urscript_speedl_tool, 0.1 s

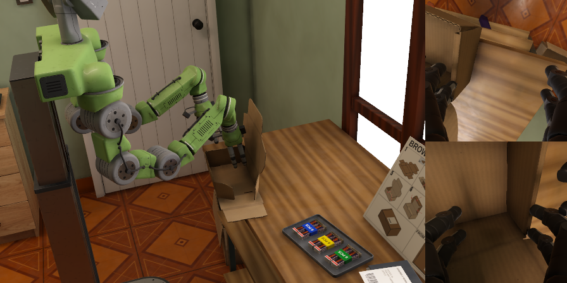R 11 989 1777, 13 93 33, -13 -32 94, 89, tips 19 -53 147, 18 52 146, -18 53 147, -18 -52 147. L -83 965 1889, 20 96 -18, -44 25 86, 126, tips 19 72 146, 18 -73 146, -18 -72 147, -18 74 146. Base. Camera 1842, -4 46 89, 100 8 0

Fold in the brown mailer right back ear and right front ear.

speedl(in_tool([0.000, 0.000, 0.000, 0.00, 0.00, 0.00]), a=5) # right
rq_move(106) # right
set_thumb([0.000, 0.000, 0.000]) # right
set_index([0.000, 0.011, 0.002]) # right
set_middle([0.000, 0.000, 0.000]) # right
set_ring([0.000, 0.000, 0.000]) # right
speedl(in_tool([-0.029, 0.031, 0.023, 0.24, 0.40, -0.51]), a=5) # left
rq_move(0) # left
set_thumb([0.000, 0.056, -0.042]) # left
set_index([0.000, -0.056, -0.034]) # left
set_middle([0.000, -0.073, -0.051]) # left
set_ring([0.000, 0.060, -0.037]) # left
set_base([0.000, 0.000, 0.00])
